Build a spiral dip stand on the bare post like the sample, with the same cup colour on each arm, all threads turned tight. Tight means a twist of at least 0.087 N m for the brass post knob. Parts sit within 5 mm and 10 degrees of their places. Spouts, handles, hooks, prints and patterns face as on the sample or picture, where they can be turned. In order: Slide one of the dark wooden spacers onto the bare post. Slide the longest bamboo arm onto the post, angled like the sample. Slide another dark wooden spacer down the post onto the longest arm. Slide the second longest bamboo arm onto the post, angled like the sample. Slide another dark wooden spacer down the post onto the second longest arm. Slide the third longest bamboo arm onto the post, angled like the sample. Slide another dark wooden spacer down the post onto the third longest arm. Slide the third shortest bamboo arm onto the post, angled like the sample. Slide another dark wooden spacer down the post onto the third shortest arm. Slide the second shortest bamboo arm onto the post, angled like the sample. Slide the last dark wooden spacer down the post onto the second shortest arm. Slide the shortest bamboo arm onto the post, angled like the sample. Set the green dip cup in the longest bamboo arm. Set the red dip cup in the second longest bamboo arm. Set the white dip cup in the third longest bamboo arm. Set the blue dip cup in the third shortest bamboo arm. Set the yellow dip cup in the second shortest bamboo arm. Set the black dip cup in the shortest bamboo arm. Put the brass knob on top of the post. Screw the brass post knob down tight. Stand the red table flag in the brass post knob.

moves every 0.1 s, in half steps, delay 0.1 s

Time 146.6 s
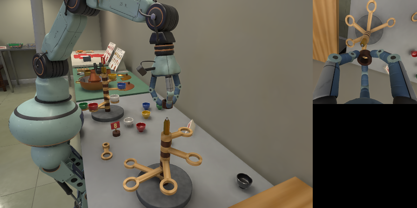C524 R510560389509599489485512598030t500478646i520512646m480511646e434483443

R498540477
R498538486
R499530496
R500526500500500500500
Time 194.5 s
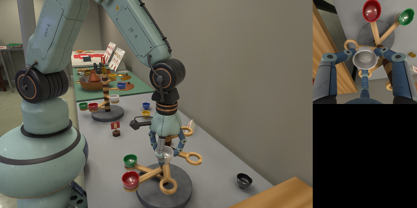C524 R509593366500600501524499597050t500467646i529517646m472516646e453470392

R513498496499486499500
R504500499
Rm510493496
hold
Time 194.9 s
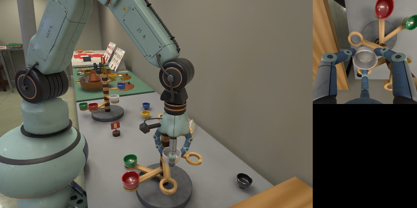C524 R513592364500600500510500600050t500467646i529517646m472516646e455471391

hold
R498506489
R495512477
R494520470501500501500
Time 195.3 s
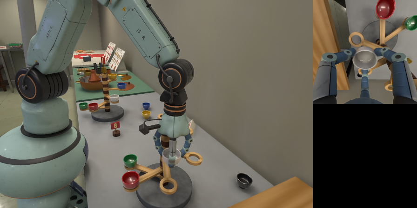C524 R513593363500600500510500599050t500467646i529517646m472516646e455471391

R493526466
R494532467
R494534470
R495536480503500500500
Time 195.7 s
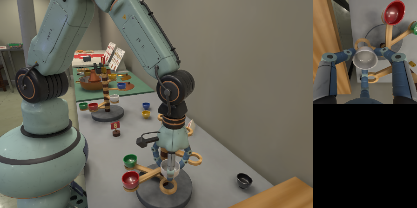C524 R512599356499600500510500599050t500467646i529517646m472516646e458474386

R498534489
R500528497
R500520500
R500514500
